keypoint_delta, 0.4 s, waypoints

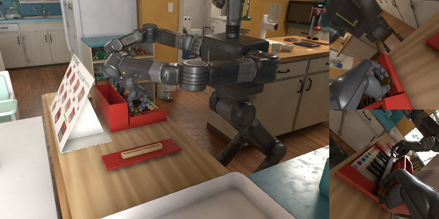R -222 465 1219, -12 99 -5, 44 1 -90, 17, tips 13 29 124, 24 61 125, 6 61 125, -10 40 58, -21 40 53. L -118 464 1007, -15 99 7, -84 -9 -53, 18, tips 14 -31 124, 24 -64 125, 6 -63 125, -10 -41 57, -21 -40 52. Base. Camera 1416, 0 42 91, 100 -1 0

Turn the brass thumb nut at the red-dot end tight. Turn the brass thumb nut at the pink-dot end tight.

R503500499504499489493499512t501502500i499499500m500499500r500501498l500500499 L501499499511502506488500492t501495499i500502499m501503499r500499499l500499499 B500500500
